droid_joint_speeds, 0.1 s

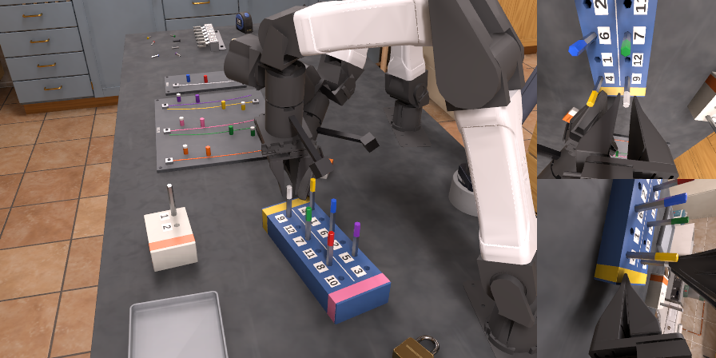R joints 37 10 140 -25 67 75, 321 31 48, 36 76 -53, 23 48 85, 0. L joints 38 21 84 68 84 -38, 350 83 96, 3 -15 -99, 97 23 -1, 18. Camera 377 737 555, 1 -83 -56, -100 1 -2

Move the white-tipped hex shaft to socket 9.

[0.00, 0.00, 0.00, 0.00, 0.00, 0.00, 1.00, 0.00, 0.00, 0.00, 0.00, 0.00, 0.00, 0.70]
